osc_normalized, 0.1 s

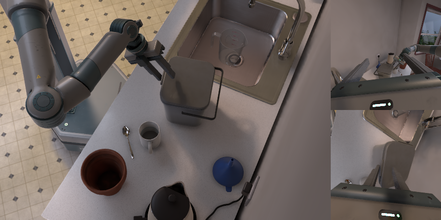R 532 -353 208, 49 -3 -87, 87 -7 49, 46. L 538 53 515, 21 -98 -7, -96 -22 18, 128. Camera 644 -1118 1390, -7 47 -88, 99 12 -2

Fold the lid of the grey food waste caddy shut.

[-0.005, -0.001, -0.030, 0.000, 0.000, 0.000, 0.27, 0.000, 0.000, 0.000, 0.000, 0.000, 0.000, -1.00]
